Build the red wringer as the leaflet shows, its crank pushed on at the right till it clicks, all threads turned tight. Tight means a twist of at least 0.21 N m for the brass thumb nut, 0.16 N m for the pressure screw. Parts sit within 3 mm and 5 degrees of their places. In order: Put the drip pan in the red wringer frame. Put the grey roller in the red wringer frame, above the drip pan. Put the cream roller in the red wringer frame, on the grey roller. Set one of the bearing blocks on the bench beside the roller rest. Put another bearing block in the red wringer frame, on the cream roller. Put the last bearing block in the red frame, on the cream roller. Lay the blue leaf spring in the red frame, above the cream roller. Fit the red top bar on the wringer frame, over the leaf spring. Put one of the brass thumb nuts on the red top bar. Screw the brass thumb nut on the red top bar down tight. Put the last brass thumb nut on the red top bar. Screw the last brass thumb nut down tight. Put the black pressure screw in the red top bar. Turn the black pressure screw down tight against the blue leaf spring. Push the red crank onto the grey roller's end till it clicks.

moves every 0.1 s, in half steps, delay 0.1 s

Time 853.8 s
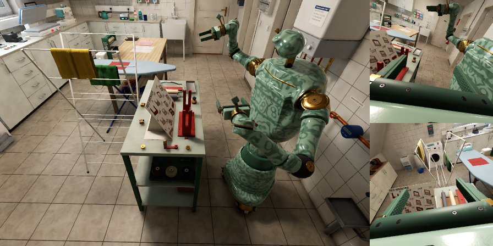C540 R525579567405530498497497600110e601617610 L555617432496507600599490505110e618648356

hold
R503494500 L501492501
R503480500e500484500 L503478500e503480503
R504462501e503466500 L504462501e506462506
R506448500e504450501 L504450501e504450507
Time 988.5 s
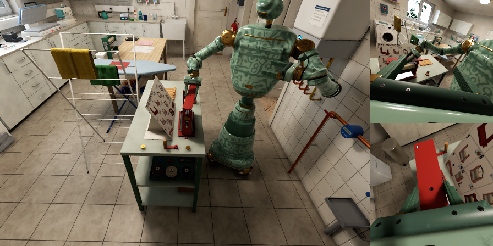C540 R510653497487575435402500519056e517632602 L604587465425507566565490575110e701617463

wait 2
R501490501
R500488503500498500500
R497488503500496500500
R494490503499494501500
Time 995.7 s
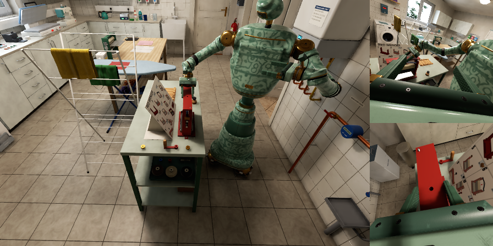C540 R505654496499566425400500502056e518633607 L604587465425507566565490575110e701617463

R503506503
R503504503497498500500
R503500503
R503500503
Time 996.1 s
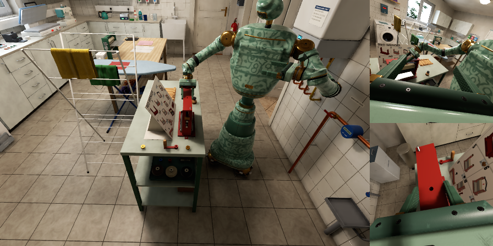C540 R505656496499565424400500501056e520634607 L604587465425507566565490575110e701617463

R504498501
R503498503
hold
hold
R504500501501500501516
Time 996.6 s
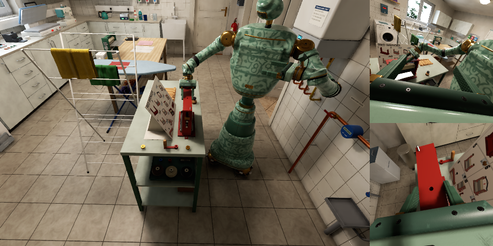C540 R505657496499564423400501502056e520635608 L604587465425507566565490575110e701617463

hold
hold
hold
R499492507
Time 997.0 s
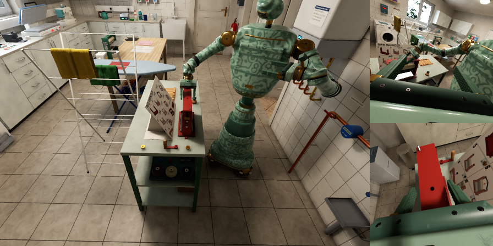C540 R506657496499564424400500502072e520635608 L604587466425507566565490575110e701617463

R499474516
R501454523
R501442523
R499440518
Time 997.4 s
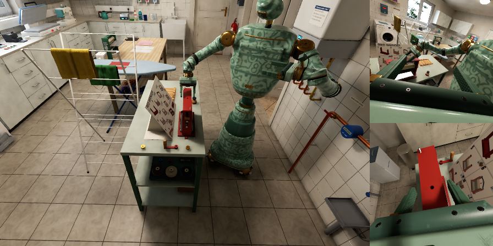C540 R506652499499565424400500502072e518631610 L604587466425507566565490575110e701617463

R497444511e485472507
R500460506
R500480503
hold
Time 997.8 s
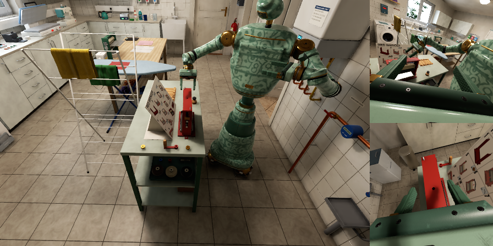C540 R505641502499565424400500501072e515625612 L604587466425507566565490575110e701617463

hold
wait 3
R499500499
hold
hold
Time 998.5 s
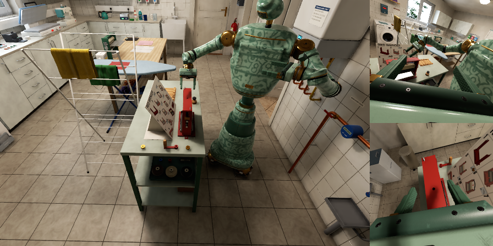C540 R505640502499565424400500501072e515625612 L604587466425507566565490575110e701617463

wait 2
B501500500
B502501500
B504502500
B505502500
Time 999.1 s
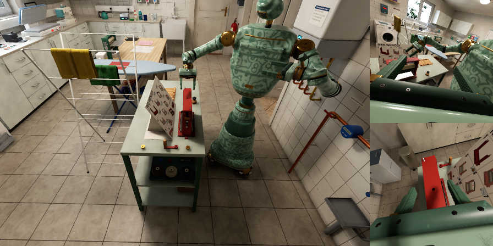C540 R505640501499565424400500501072e515625612 L604587465425507566565490575110e701617463

B506502500
B507503499
B509504499
B510504500
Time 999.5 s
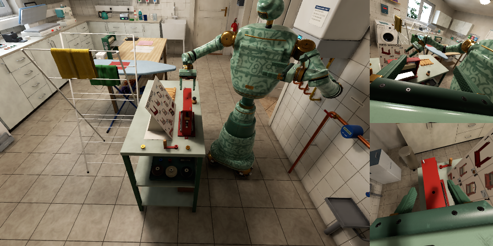C540 R505640499499565424400500501072e514625609 L604587463425507566565490575110e700617460

B511505500
B512505500
B513506499
B515506499
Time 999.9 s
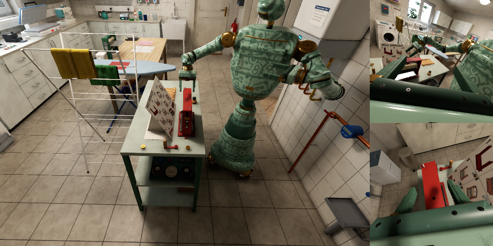C540 R504640494499565424400500502072e514625604 L603587457425507566565490575110e699617455

B516506499
B517507500
B518508500
B519508499
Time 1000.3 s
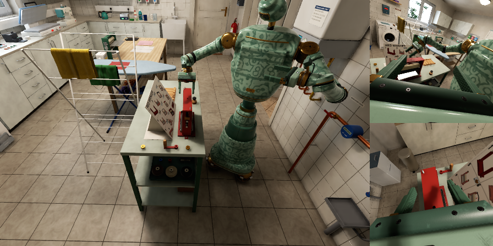C540 R503640487499565424400500502072e513625597 L602587450425507566565490575110e698617448

B519508499
B520508499
B522509500
B523510499
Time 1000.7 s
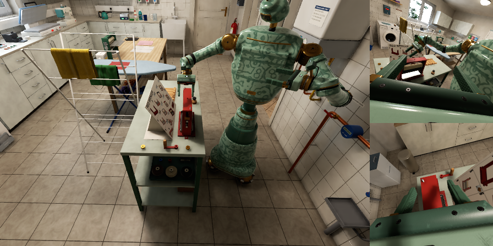C540 R502640478498565424400500502072e512625589 L601587442425507566566490575110e697617439

B524510499
B524510499
B525510500
B526511499
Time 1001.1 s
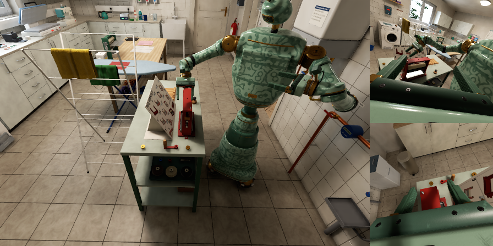C540 R501640467498565424400500502072e511625578 L599587431426507566566490575110e696617428

B527511499
B528512499
B528512499
B529512499
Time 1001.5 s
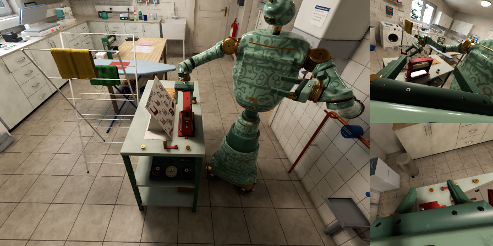C540 R499640455498565424400500502072e509625566 L597587418426507567566490575110e694617415

B529512499
B530512499
B531512499
B531513499
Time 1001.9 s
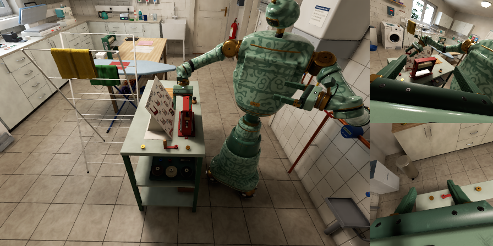C540 R497640442498565424400500503072e508625553 L595587405426507567566490574110e692617401

B531513499
B531513499
B532513499
B532514499
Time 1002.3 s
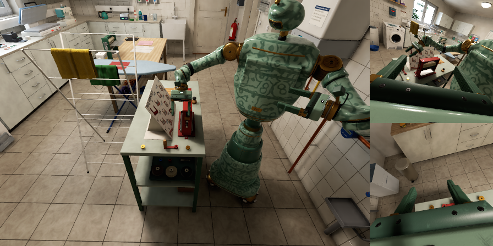C540 R495640428498565424400500503072e506625539 L593587391426507567566490574110e689617387

B533514499
B533513499
B532513499
B532514498
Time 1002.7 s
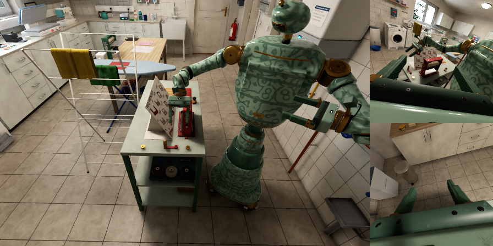C540 R493640414497565424400500503072e504625524 L591587376426507567567490574110e687617372

B532514498
B533513499
B533513499
B532513499
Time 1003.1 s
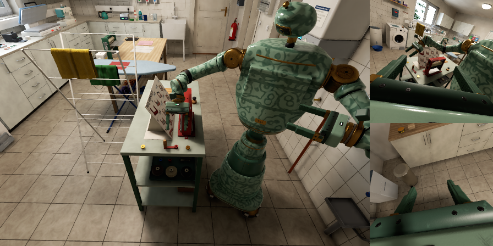C540 R490640399497565424400500504072e502625510 L589587361427507568567490574110e685617356

B532514499
B532514499
B531513499
B531513499
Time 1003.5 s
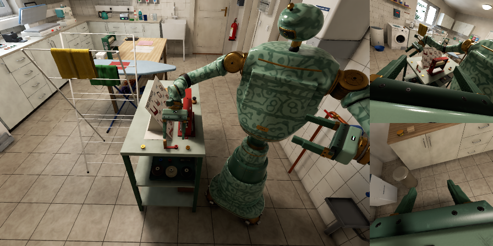C540 R488640385497565424400500504072e500625495 L586587346427507568567490573110e682617341

B531513499
B531513499
B530512499
B529512499
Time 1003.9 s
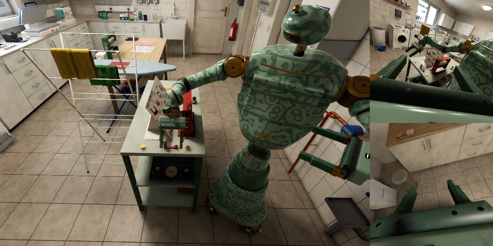C540 R486640371497565424400500504072e498625481 L584587332427507568567490573110e680617327

B529512499
B528512499
B528511499
B527511499
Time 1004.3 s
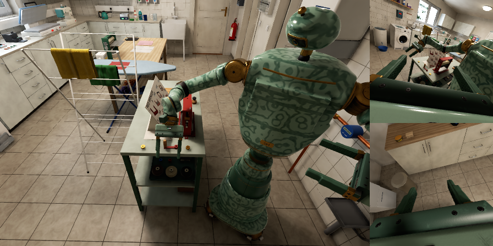C540 R483640358496565424400500505072e497625468 L581587319427507568568490573110e678617313

B526511499
B525511499
B525510499
B524510499
